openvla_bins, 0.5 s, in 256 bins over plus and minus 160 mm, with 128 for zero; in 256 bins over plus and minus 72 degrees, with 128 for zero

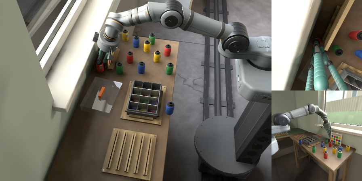R -178 -160 1358, -32 43 85, 58 -62 53, 22. Base. Camera 1046, 1 -63 -77

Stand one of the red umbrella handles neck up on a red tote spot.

129 128 131 128 128 131 100 128 128 128
